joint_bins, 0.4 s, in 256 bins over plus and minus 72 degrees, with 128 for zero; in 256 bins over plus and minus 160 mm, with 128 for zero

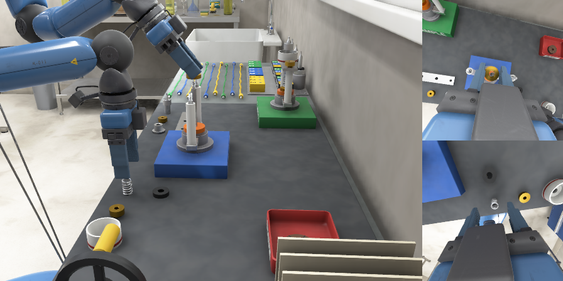R joints -8 8 90 0 -97 8, 490 -162 926, 3 0 -100, 0 -100 0, 64. L joints -28 16 98 -18 -79 26, 612 8 1078, 63 0 -78, 0 -100 0, 33. Torso joints 831. Base. Camera 705 -886 1288, -6 92 -39, 100 6 -1

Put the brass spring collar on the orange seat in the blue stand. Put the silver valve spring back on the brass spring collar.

130 129 126 129 128 126 173 127 129 126 127 128 129 66 128 128 128 128
